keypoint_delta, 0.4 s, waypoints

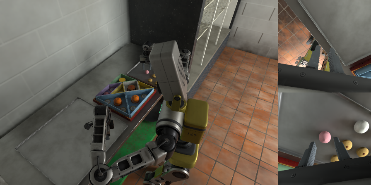R 49 972 1269, 0 100 0, 100 0 7, 44. L -188 900 573, 0 100 0, -14 0 99, 22. Base. Camera 1031, -1 70 71, 100 1 0

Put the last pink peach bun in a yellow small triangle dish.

R501527501500501502500500501 L500500500 B500500500
